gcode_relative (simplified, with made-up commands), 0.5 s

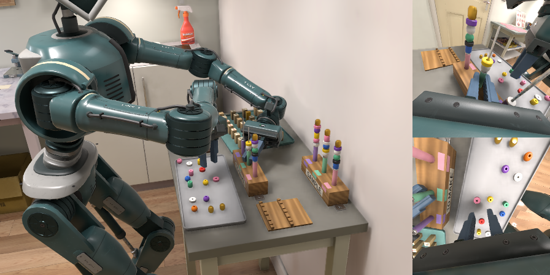R 358 -35 865, 0 0 -100, -76 -65 0, 27. L 472 -27 866, -44 -83 -34, -88 47 0, 11. Base. Camera 423 -1051 1478, -6 88 -47, 100 4 -6

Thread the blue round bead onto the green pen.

T1 G91 G1 X-44.2 Y-6.3 Z-17.2 A0.1 B0.2 C-19.4 S27.2
T2 G91 G1 X0.0 Y0.0 Z0.0 A0.0 B0.0 C0.0 S0.1
